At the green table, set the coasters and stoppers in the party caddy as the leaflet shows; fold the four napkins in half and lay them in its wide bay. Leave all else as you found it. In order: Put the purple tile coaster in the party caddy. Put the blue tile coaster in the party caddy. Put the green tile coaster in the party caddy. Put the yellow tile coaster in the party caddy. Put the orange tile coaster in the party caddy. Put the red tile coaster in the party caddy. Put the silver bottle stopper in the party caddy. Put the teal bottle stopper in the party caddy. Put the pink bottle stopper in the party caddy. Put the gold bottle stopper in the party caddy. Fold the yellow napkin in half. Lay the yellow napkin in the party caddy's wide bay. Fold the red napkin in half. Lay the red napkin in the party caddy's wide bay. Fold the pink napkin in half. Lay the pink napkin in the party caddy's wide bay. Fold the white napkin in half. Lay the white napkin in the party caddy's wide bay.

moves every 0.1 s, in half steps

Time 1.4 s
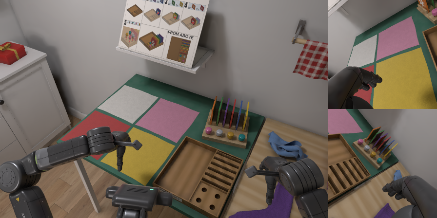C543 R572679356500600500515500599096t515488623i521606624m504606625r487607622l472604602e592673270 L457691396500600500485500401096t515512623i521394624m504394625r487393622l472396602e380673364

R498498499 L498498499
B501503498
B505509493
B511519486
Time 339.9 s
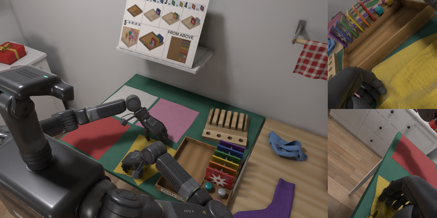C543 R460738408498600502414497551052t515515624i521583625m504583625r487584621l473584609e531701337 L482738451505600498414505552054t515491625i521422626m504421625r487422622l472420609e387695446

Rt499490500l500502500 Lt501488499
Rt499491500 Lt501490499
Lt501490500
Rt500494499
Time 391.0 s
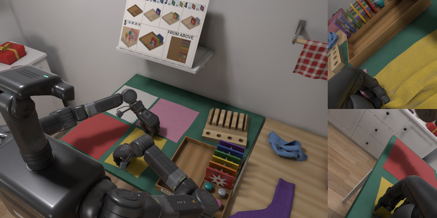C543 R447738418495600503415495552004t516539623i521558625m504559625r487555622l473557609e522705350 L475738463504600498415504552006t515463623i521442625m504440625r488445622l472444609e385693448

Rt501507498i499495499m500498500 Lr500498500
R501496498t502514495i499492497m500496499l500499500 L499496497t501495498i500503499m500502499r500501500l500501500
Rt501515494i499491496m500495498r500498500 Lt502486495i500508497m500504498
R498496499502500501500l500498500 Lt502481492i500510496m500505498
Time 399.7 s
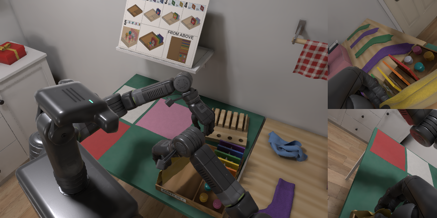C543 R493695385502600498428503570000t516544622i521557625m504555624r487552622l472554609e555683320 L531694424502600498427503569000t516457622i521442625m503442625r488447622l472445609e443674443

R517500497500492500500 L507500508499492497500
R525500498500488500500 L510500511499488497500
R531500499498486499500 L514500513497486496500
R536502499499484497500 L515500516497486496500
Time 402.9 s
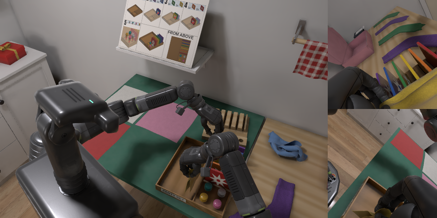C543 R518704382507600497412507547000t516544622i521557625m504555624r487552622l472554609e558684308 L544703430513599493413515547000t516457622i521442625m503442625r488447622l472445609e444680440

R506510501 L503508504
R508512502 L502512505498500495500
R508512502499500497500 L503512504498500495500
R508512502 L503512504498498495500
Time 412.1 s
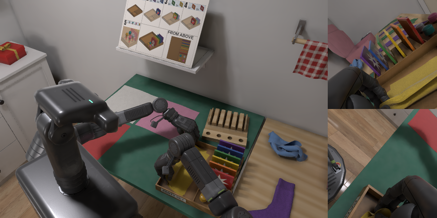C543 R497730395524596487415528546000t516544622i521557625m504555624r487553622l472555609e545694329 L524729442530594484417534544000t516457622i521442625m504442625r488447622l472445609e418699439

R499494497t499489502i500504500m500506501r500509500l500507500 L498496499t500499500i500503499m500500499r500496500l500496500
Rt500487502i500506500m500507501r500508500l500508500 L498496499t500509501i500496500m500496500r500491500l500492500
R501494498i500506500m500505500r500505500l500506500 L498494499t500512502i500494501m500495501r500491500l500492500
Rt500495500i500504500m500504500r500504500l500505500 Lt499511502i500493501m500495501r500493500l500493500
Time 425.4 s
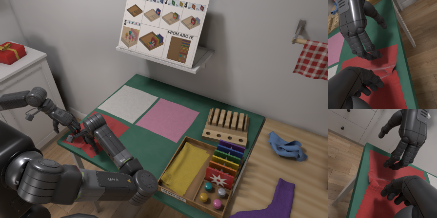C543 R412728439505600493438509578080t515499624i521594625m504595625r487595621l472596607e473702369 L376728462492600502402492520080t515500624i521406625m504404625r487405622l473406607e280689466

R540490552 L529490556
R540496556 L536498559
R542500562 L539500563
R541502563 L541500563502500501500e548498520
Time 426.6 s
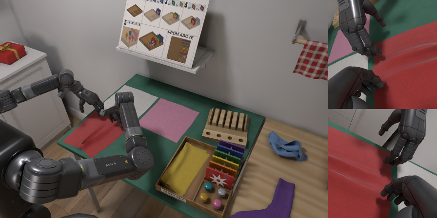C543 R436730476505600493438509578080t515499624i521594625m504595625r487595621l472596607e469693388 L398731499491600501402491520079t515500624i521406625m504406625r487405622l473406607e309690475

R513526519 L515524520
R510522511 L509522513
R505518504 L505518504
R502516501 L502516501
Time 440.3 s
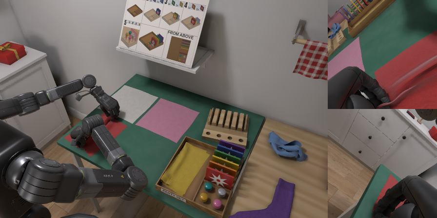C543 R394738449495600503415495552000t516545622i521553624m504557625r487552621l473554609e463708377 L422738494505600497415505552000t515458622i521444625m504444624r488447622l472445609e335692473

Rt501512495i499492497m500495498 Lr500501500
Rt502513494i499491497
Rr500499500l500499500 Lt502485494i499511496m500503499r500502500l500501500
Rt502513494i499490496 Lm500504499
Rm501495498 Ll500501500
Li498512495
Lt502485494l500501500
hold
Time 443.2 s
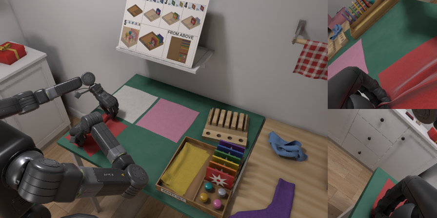C543 R394734449495600503415495552000t515546621i521553625m504556625r487551622l472553609e464707378 L422734495505600497415505552000t514456622i521444626m504444624r488450622l472447609e334691474

R498490499
R498492499
hold
hold
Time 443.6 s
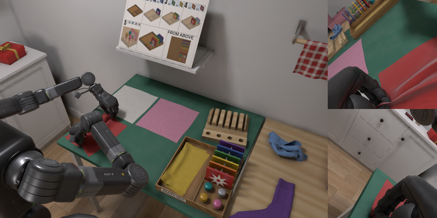C543 R394733449496600503415495552000t515546621i521553625m504556625r487551622l472553609e464707378 L422734495505600497415505552000t514456622i521444626m504444624r488450622l472447609e334691474

R498496499498500499500t501506497i499494497m500497498r500502500l500502500
R498496499497500496500t500497501i500501500m500500499r500506500l500506500
R497498501t500484503i500510501m500507501r501508499l499512500
Rt500488503i500505501m500503501r500507500l500506500
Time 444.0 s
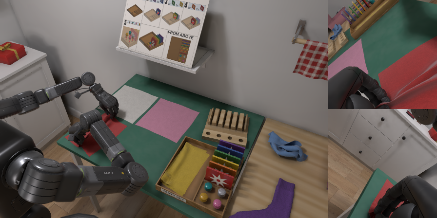C543 R393733449497600502414496552000t515542623i521556625m504558625r488556621l472559609e463706380 L422734495505600497415505552000t514456622i521444626m504444624r488450622l472447609e334691474

R499500502t500486502i500509501m500507501r500510500l500508500
R499500502t500496501i500502500m500501500r500504501l501502500
Rt500493500i500507500m500507500r500507500l500507500
R498502499t500490500i500510500m500510500r500510500l500510500
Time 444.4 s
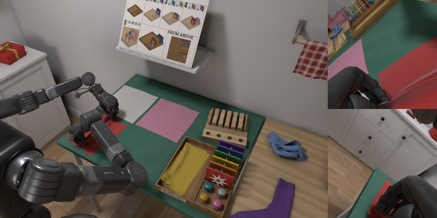C543 R393733450497600502414497552018t515530625i521563626m504563626r488563622l472565609e463706380 L422734495505600497415505552000t514456622i521444626m504444624r488450622l472447609e334691474

Rt500489500i500512500m500512500r500512500l500512500
Rt500492500
R501498498
hold
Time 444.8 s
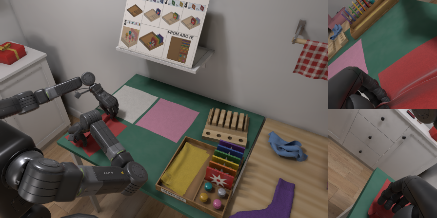C543 R393734450497600502414497552041t515519625i521575626m504575626r488575622l472577609e463706380 L422734495505600497415505552000t514456622i521444626m504444624r488450622l472447609e334691474

hold
hold
R499500497
R500504500
R500508500
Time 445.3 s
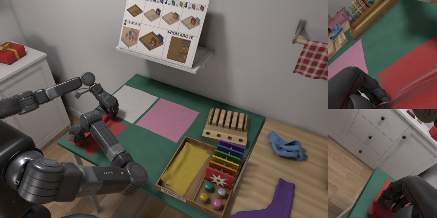C543 R393734450497600502414497552042t515519625i521576626m504575626r488576622l472577609e463707380 L422734495505600497415505552000t514456622i521444626m504444624r488450622l472447609e334691474

R500510500
R500510500
R500510500
R500508500
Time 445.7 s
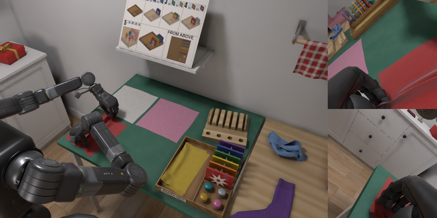C543 R394737450497600502414497552042t515519625i521576626m504575626r488576622l472577609e463707379 L422734495505600497415505552000t514456622i521444626m504444624r488450622l472447609e334691474

R500508500
hold
R498502499
hold
hold
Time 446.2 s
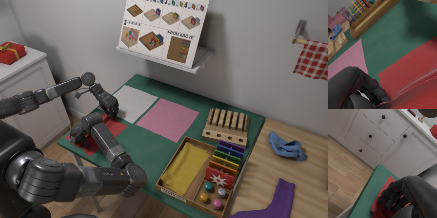C543 R393738450497600502414497552042t515518625i521576626m504575626r488576622l472577609e462708379 L422734495505600497415505552000t514456622i521444626m504444624r488450622l472447609e334691474

hold
Rt500502500i500498500m500498500r500498500l500499500
Rt500504500i500496500m500497500r500497500l500498500
Rt501506499i500497499m500499499r500494500l500494500
Rt501512498i500495499m500498499r500494500l500494500
Rt500504500i500497500m500496500r500497500l500497500
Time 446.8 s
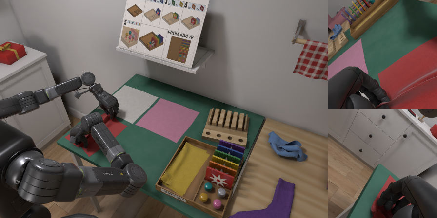C543 R393738450497600502414497552033t515524624i521571625m504573625r488570622l472572609e462708379 L422734495505600497415505552000t514456622i521444626m504444624r488450622l472447609e334691474

R501498498502500501500t500503500m500498500r500497500l500497500
Rt500498501r500499500l500499500
Rt500502500i500496500m500495500r500497500l500497500
R499498497501500503500m500496500
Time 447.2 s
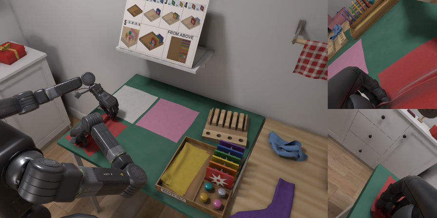C543 R394738450497600502414496552028t515526624i521569625m504570625r488567622l472570609e462708379 L422734495505600497415505552000t514456622i521444626m504444624r488450622l472447609e334691474

Rt500504500i500495500m500496500r500496500l500496500
Rt500501500i500499500m500501500r500496500l500496500
Rt501509498i500495499m500498500r500496500l500495500
Rt501517495i499491497m500495499r500496500
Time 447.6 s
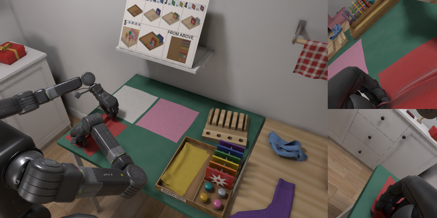C543 R394738450496600503415495552021t515530624i521564625m504567625r488563622l472565609e462708378 L422734495505600497415505552000t514456622i521444626m504444624r488450622l472447609e334691474

Rt502520494i499490497m500494499
Rt501514495i500492497m500495498r500498500l501498500
Rt501506498i500496499m500496499r500498500l501497500
Rt500502500i500497500m500498500r500498500
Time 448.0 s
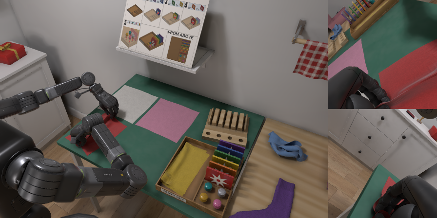C543 R393738450496600503415495552001t516544620i521557623m504561624r488560622l473561609e462708378 L422734495505600497415505552000t514456622i521444626m504444624r488450622l472447609e334691474

Rt500498501i500499500r500498500
Rr500498500l500498500
Rt500498501i500499500r500498500l500498500
Rt499497502i500500501r500498500
Rt499495502i500501501m500500501
Rl500499500
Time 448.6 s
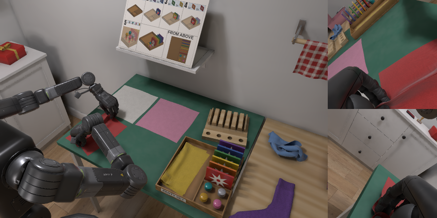C543 R393738450496600503414495552006t515538623i521558625m504560625r488556622l473558609e462708378 L422734495505600497415505552000t514456622i521444626m504444624r488450622l472447609e334691474

Rr500498500l500498500
hold
Ri500499500m500499500r500499500
Rt500502500i500498500
Rt500504499i500497500
Rt501511496i500494498m500497498
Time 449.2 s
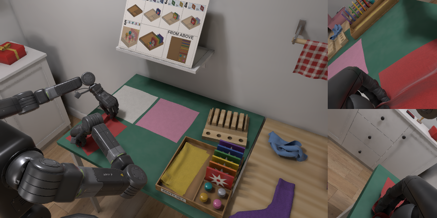C543 R393738450496600503414495552003t515539623i521556625m504559625r488555622l473556609e462708378 L422734495505600497415505552000t514456622i521444626m504444624r488450622l472447609e334691474

Rt502517494i499491497m500494498r500499500l500499500
Rt502515494
hold
Rt502514494i500490496m501495498r500498500l500499500
hold
R501500498
Rm500495498
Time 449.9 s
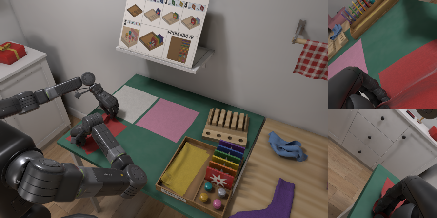C543 R394738450496600503414495552000t516542622i521556625m504558625r488552622l473555609e462708378 L422734495505600497415505552000t514456622i521444626m504444624r488450622l472447609e334691474

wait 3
R499496497 L501496498
R501492498 L501494498
R501488498 L499490497
R499484497 L498486499501500503500
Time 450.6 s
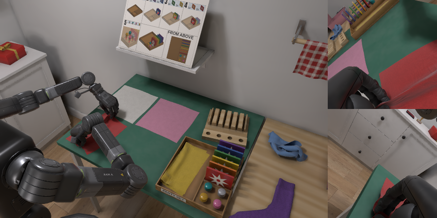C543 R394737450496600503415495552000t516542622i521556625m504558625r488552622l473555609e463708378 L422734494505600497415505552000t514456622i521444626m504444624r488450622l472447609e334690474

R499480497 L500484500
R500476496 L501482498
R500474496498500499500 L501482498
R502474496499500497500 L498480499
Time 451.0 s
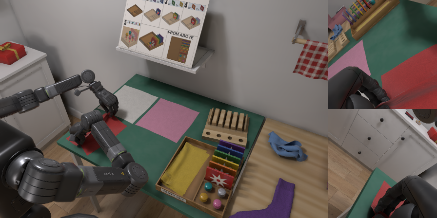C543 R394733450496600502414495552000t516542622i521556625m504558625r488552622l473555609e464706380 L422730495504600498415504552000t514456622i521444626m504444624r488450622l472447609e335689474

R499472497 L499478497
R500470496 L499474497502498501500
R501466494498500499500 L502470496
R503464493 L500466496
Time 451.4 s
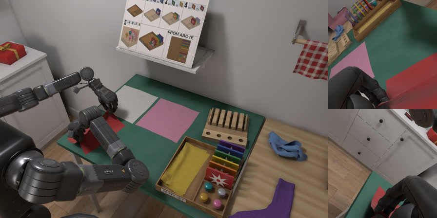C543 R394727449497600502414497552000t516542622i521556625m504558625r488552622l473555609e464704382 L422726495503600499414503552000t514456622i521444626m504444624r488450622l472447609e334687475

R502462492499500497500 L501464494
R502460492 L501462494
R502458492499500497500 L502460492
R502458490 L501458494500498500500
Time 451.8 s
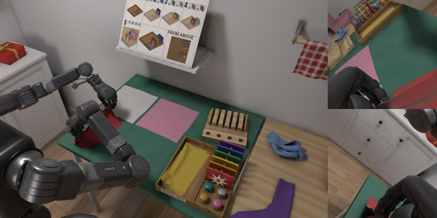C543 R395719448499600501414498552000t516542622i521556625m504558625r488552622l473555609e466700384 L423718494503600499414503552000t514456622i521444626m504444624r488450622l472447609e334685477

R502456492499498497500 L501456494
R502456490 L501458494
R502456492499500497500 L502458492
R502460492496500498500 L502460492500498500500e500478509
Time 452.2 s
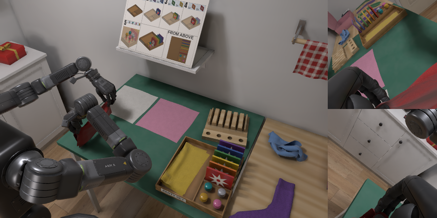C543 R395711446500600501414500551000t516542622i521556625m504558625r488552622l473555609e467696388 L423710493503600499414503551000t514456622i521444626m504444624r488450622l472447609e335682478

R502460492 L501460494
R502460492499500497500 L500460496
R502458490499500497500 L501460494
R502458490499498497500 L502458492500498500500
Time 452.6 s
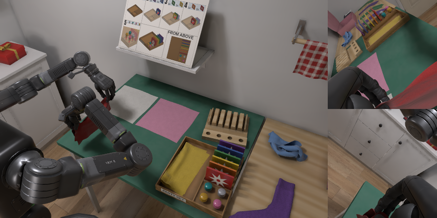C543 R396702445502600499414502551000t516542622i521556625m504558625r488552622l473555609e468692391 L423702492503600499413503550000t514456622i521444626m504444624r488450622l472447609e335677479

R502462492 L501462494
R501466494499500497500 L500468496
R501476494 L500476496
R500484496 L500484496
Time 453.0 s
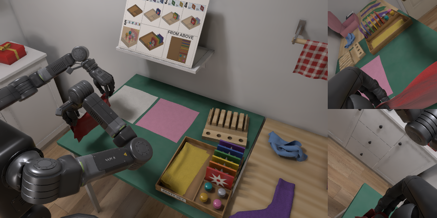C543 R396696444503600498414503551000t516542622i521556625m504558625r488552622l473555609e468687394 L423696491503600499413503549000t514456622i521443626m504444624r488450622l472447609e335675480

hold
R501496498
hold
hold
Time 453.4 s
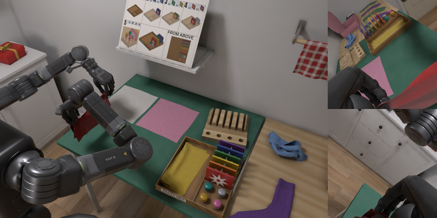C543 R397695444503600498414503551000t516542622i521556625m504558625r488552622l473555609e468687394 L423695491503600499413503549000t514456622i521443626m504444624r488450622l472447609e336674480

hold
hold
hold
hold
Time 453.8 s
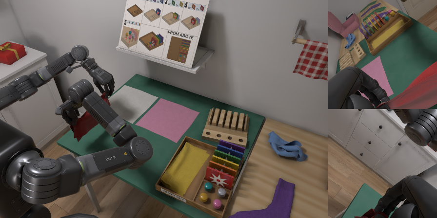C543 R397695444503600498414503551000t516542622i521556625m504558625r488552622l473555609e468687394 L423695491503600499413503549000t514456622i521444626m504444624r488450622l472447609e336674480

hold
hold
hold
hold
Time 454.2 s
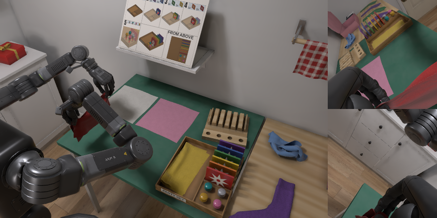C543 R397695444503600498414503551000t516542622i521556625m504558625r488552622l473555609e468687394 L423695491503600499413503549000t514456622i521443626m504444624r488450622l472447609e336674480

hold
hold
R502500496 L504500497
R505502494 L508502493
R514508489 L517506488
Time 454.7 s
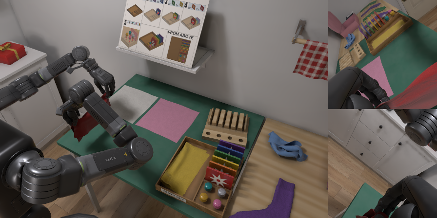C543 R397696443503600498414503551000t516542622i521556625m504558625r488552622l473555609e469687393 L424696490503600499413503549000t514456622i521443626m504444624r488450622l472447609e336675480

R523512484 L523510484
R528514482 L528514482500502500500
R529516480 L531516481
R529518480 L534518480
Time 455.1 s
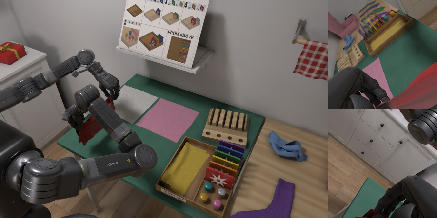C543 R403699440503600498414503551000t516542622i521556625m504558625r488552622l473555609e472689387 L431699487503600498413503550000t514456622i521443626m504444624r488450622l472447609e341676478

R530518479500502500500 L534518480
R529516480 L532516480500502500500
R529516480 L529514480
R529516480 L530516483
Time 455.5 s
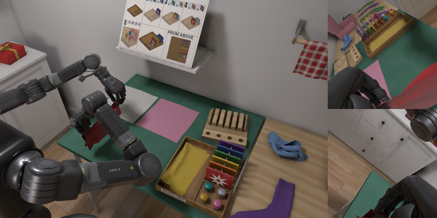C543 R410703436503600498414503551000t516542622i521556625m504558625r488552622l473555609e476691379 L437703483502600498414503551000t514456622i521443626m504444624r488450622l472447609e346677476

R529516480 L531516481501502498500
R528516482 L531518481
R526518483 L528516482
R519518487 L521516488
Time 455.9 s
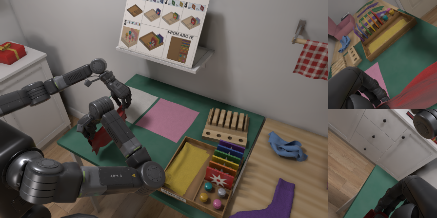C543 R416707433503600498414503551000t516542622i521556625m504558625r488552622l473555609e479692371 L444707480503600498414503552000t514456622i521443626m504444624r488450622l472447609e352678473

R512516488 L515516492
R503516495 L504516495
R496516500 L496514500
R489516506498502499500 L489514506
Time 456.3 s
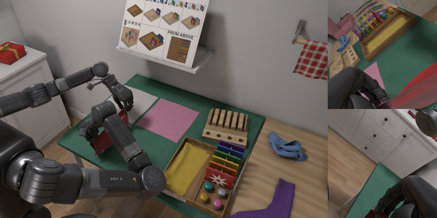C543 R417711432503600498414503551000t516542622i521556625m504558625r488552622l473555609e480694367 L445711479503600499414503552000t514456622i521443626m504444624r488450622l472447609e353679472

R483516508499502497500 L485516508499502497500
R481516509499500497500 L482516509
R481516509499500497500 L480516510497500496500
R480516510499500497500 L478514509
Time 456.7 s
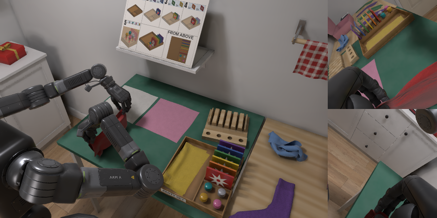C543 R413714434504600497415505552000t516542622i521556625m504558625r488552622l473555609e477696370 L442715481505600497415506552000t514456622i521443626m504444624r488450622l472447609e350682473

R478518509497500496500 L478516509499500497500
R480516510 L480514510499500497500
R480514510499500497500 L480516510
R481514509499500497500 L481516511499500497500
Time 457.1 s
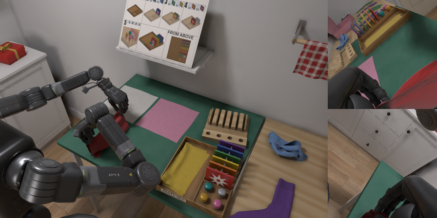C543 R409718436506600496415508552000t516542622i521556625m504558625r488552622l473555609e475698374 L438718483506600497415507552000t514456622i521443626m504444624r488450622l472447609e346685473

R481516509499500497500 L481516511499500497500e480506504
R480516510499500497500 L480516510499500497500
R478516509 L480514510499500497500
R480516510499500497500 L479516512
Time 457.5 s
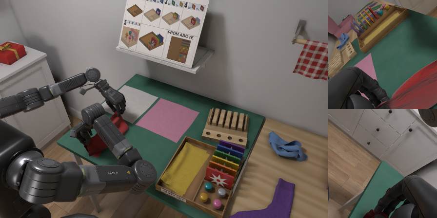C543 R406722439508600495415509552000t516542622i521556625m504558625r488552622l473555609e472699377 L434722486508600496415509552000t514456622i521443626m504444624r488450622l472447609e342687474

R480516510 L480516510499500497500
R480516510499500497500 L480516510
R481516509 L480516510496500498500
R478516509 L480514510
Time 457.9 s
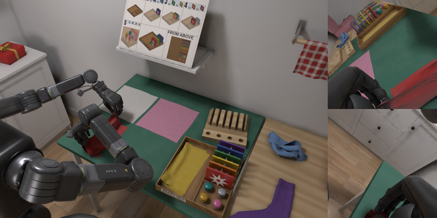C543 R402726441510599494415511552000t516542622i521556625m504558625r488552622l473555609e468701380 L430726488510599494415511552000t514456622i521443626m504444624r488450622l472447609e338689474

R480516510499500497500 L480516510499500497500
R480516510 L480516510
R481516509499500497500 L480516510499500497500
R481516509 L481514511
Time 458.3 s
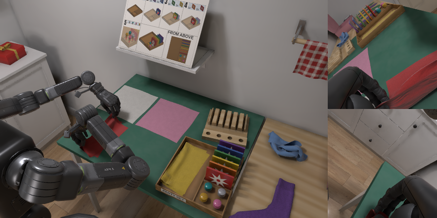C543 R398729443511599493415513551000t516542622i521556625m504558625r488552622l473555609e465702383 L426730491511599494415513552000t514456622i521443626m504444624r488450622l472447609e335691473

R481514509499500497500 L482514509499500497500
R480510510499500497500 L482512509499500497500
R481508509497500496500 L481510509497500496500
R481508509497500496500 L480508510497500496500
